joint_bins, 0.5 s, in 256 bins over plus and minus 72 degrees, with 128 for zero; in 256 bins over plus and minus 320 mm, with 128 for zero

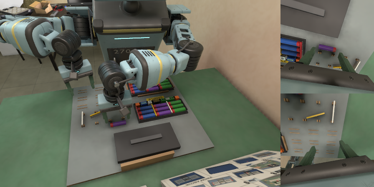R joints 150 58 -107 133 -74 86 48, 380 -239 97, 0 0 -100, 39 -92 0, 78. L joints 124 -6 -87 67 91 -93 -100, 521 -97 59, 0 0 -100, 11 -99 0, 75. Torso joints 343. Base. Camera 879 -70 546, -70 12 -71, 14 99 3

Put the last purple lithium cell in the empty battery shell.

128 128 128 128 128 128 128 182 127 128 127 127 127 129 127 175 128 128 128 128
